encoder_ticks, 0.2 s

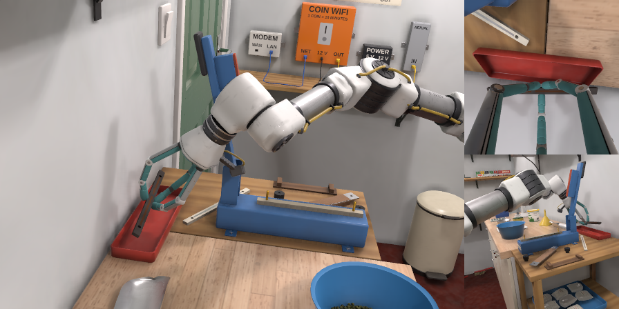R joints 125 -23 -107 51 85 -73 4, 799 280 67, 58 0 -82, 25 95 17, 11, tips 0 -9 198, 7 3 198, -16 9 200. Torso joints 168. Camera 439 1080 545, 23 -89 -39, -96 -28 8
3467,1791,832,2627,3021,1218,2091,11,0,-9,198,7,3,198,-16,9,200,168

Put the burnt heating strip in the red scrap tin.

3449,1785,823,2603,3005,1231,2161,0,0,-9,199,2,5,197,-6,3,197,168
